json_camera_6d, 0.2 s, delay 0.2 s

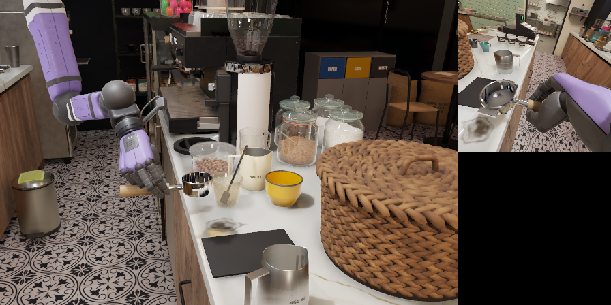R -142 76 871, 45 83 33, 5 35 -93, 17, tips 15 34 121, 23 66 122, 6 66 122, -8 29 64, -17 31 56. Base. Camera 508, 2 -94 -35
{"arm": {"position": [-0.142, 0.076, 0.871], "rotation": [0.891, -0.437, -0.121, 0.046, 0.353, -0.935], "gripper": 0.017, "thumb": [0.015, 0.034, 0.121], "index": [0.023, 0.066, 0.122], "middle": [0.006, 0.066, 0.122], "ring": [-0.008, 0.029, 0.064], "little": [-0.017, 0.031, 0.056]}, "base": [0.000, 0.000, 0.000]}

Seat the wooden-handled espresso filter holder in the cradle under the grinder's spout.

{"arm": {"position": [-0.142, 0.074, 0.871], "rotation": [0.887, -0.444, -0.125, 0.045, 0.353, -0.935], "gripper": 0.003, "thumb": [0.019, 0.061, 0.107], "index": [0.021, 0.052, 0.118], "middle": [0.005, 0.050, 0.115], "ring": [-0.008, 0.029, 0.064], "little": [-0.017, 0.031, 0.057]}, "base": [-0.117, -0.001, 0.000]}
